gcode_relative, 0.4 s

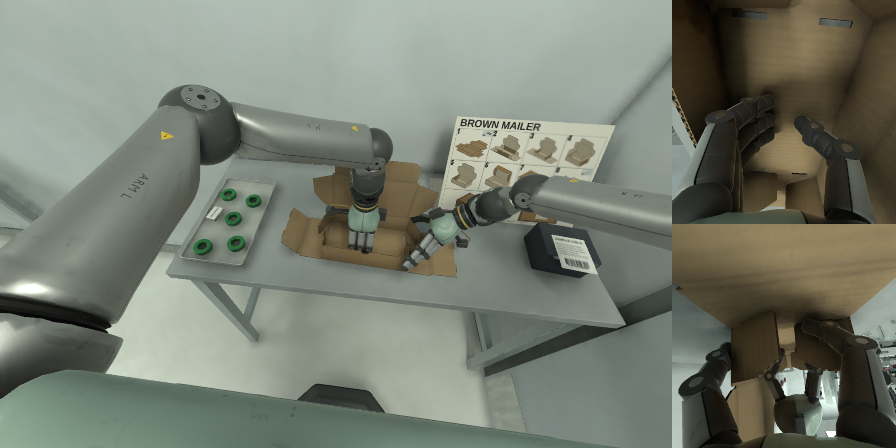R 560 -139 33, -1 70 -71, -100 4 5, 126, tips 0 -67 144, 23 29 145, 0 87 140, -23 98 133. L 555 -16 23, 0 -2 -100, 100 -6 0, 21, tips 0 21 145, 23 -19 148, 0 -18 147, -23 -18 146. Base. Camera 129 7 619, 62 7 -78, 12 -99 0

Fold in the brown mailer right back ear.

T1 G91 G1 X0.0 Y0.0 Z0.0 A0.0 B0.0 C0.0 S120.7
T1 M100 (thumb) 0.0 0.5 2.8
T1 M100 (index) 0.0 3.6 -0.8
T1 M100 (middle) 3.0 -0.8 0.3
T1 M100 (ring) -2.5 -0.9 0.4
T2 G91 G1 X-2.6 Y1.7 Z24.1 A-0.3 B-0.9 C0.6 S20.3
T2 M100 (index) 0.0 6.1 -2.0
